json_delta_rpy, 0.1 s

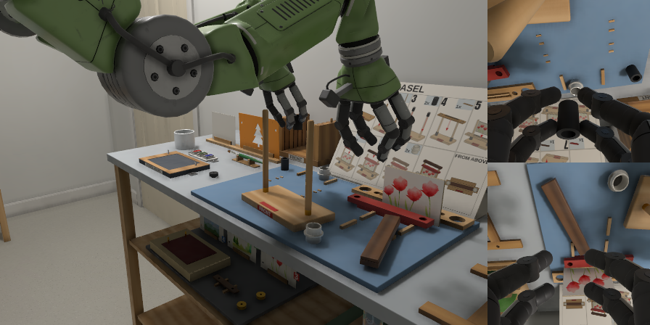R 507 -216 212, 34 -2 -94, 4 100 0, 30, tips 18 -23 146, 18 23 147, -18 23 146, -18 -23 146. L 632 112 194, 40 -9 -91, 22 98 0, 15, tips 19 15 146, 18 -15 146, -18 -18 147, -18 18 147. Base. Camera -61 -593 381, 58 76 -29, 79 -62 -2

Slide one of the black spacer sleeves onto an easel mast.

{"left": {"position": {"x": -9.0, "y": -10.7, "z": 17.1}, "rotation": {"roll": 0.0, "pitch": 0.1, "yaw": -1.7}}}
